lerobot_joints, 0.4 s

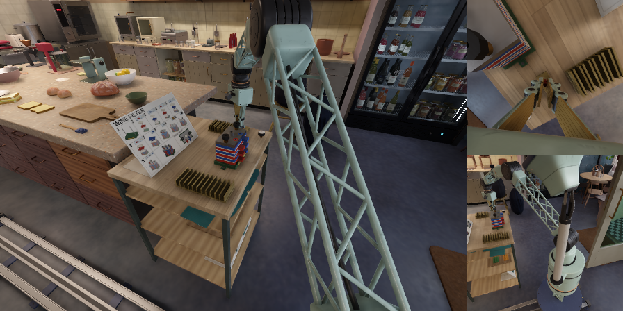R joints 7 51 66 0 63 72, 997 -122 916, 1 0 -100, 98 19 1, 10. Torso joints 21. Base. Head -16 37. Camera 63 185 1465, 77 -23 -60, -28 -96 0
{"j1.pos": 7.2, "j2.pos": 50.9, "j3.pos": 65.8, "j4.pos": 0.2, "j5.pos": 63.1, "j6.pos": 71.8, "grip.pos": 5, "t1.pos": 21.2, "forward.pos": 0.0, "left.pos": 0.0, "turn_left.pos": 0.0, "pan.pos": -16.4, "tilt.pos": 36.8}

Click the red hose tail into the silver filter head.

{"j1.pos": 7.2, "j2.pos": 48.6, "j3.pos": 62.3, "j4.pos": 0.2, "j5.pos": 68.9, "j6.pos": 71.8, "grip.pos": 4, "t1.pos": 21.3, "forward.pos": 0.0, "left.pos": 0.0, "turn_left.pos": 0.0, "pan.pos": -16.3, "tilt.pos": 36.9}
